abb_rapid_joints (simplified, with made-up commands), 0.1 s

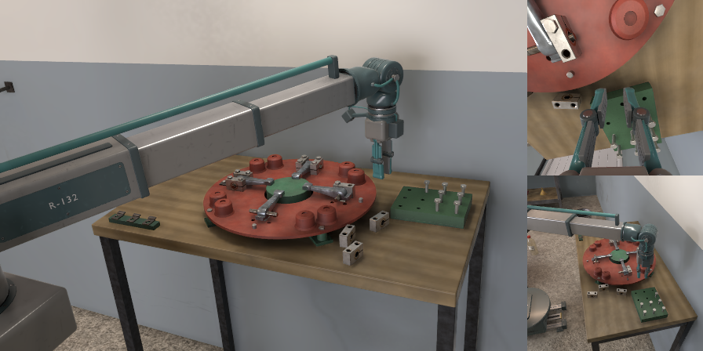R joints 31 93 223 217 0 -94 74, 819 -464 912, 0 0 -100, 97 -26 0, 22. Torso joints 597. Camera -374 -805 1468, 80 44 -41, 44 -89 -9
MoveAbsJ [31.1,93.4,223.2,217.5,0.0,-93.6,74.0], v10, fine, tool0;
g_MoveTo 21.7;
Set_torso [597.4];

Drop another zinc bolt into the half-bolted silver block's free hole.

MoveAbsJ [34.0,93.0,257.0,251.4,0.0,-93.0,83.3], v1500, fine, tool0;
